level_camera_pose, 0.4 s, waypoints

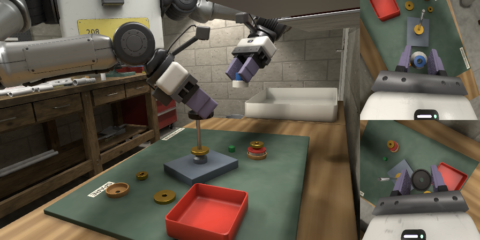R 38 103 506, 70 71 11, 15 1 -99, 47. L 148 64 681, -61 71 -35, -50 0 87, 39. Base. Camera 306, -2 25 97, 100 8 0
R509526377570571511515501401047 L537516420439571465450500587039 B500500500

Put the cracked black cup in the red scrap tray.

R510552351566571475464500407043 L537516420439571465450500587034
